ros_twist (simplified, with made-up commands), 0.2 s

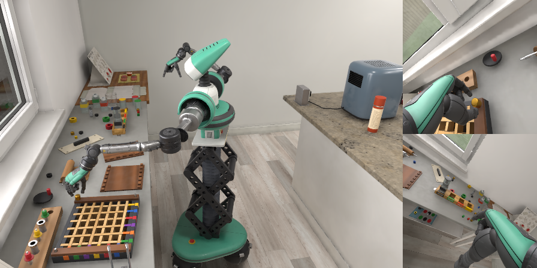R 319 -398 332, 1 1 -100, 99 17 1, 72, tips 15 -12 123, 15 105 124, 7 44 75, -10 40 66, -21 39 60. L 481 678 88, 0 0 -100, -79 -61 0, 17, tips 15 -24 125, 15 -69 126, 6 -44 73, -10 -41 64, -22 -40 57. Base. Camera -290 1728 962, 17 -88 -44, -98 -18 -1

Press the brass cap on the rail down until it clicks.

right_twist: {linear: {x: 0.000, y: 0.000, z: 0.000}, angular: {x: 0.00, y: 0.00, z: 0.00}}
right_gripper: {position: 0.072}
right_thumb: {thumb_x: 0.000, thumb_y: 0.000, thumb_z: 0.000}
right_index: {index_x: 0.000, index_y: 0.000, index_z: 0.000}
right_middle: {middle_x: 0.000, middle_y: 0.000, middle_z: 0.000}
right_ring: {ring_x: 0.000, ring_y: 0.000, ring_z: 0.000}
right_little: {little_x: 0.000, little_y: 0.000, little_z: 0.000}
left_twist: {linear: {x: 0.000, y: 0.000, z: 0.000}, angular: {x: 0.00, y: 0.00, z: 0.00}}
left_gripper: {position: 0.012}
left_thumb: {thumb_x: 0.001, thumb_y: -0.020, thumb_z: 0.000}
left_index: {index_x: 0.000, index_y: 0.026, index_z: 0.000}
left_middle: {middle_x: 0.000, middle_y: 0.001, middle_z: 0.008}
left_ring: {ring_x: 0.000, ring_y: 0.005, ring_z: 0.006}
left_little: {little_x: 0.003, little_y: 0.003, little_z: 0.008}
cmd_vel: {linear: {x: 0.000, y: 0.000}, angular: {z: 0.00}}
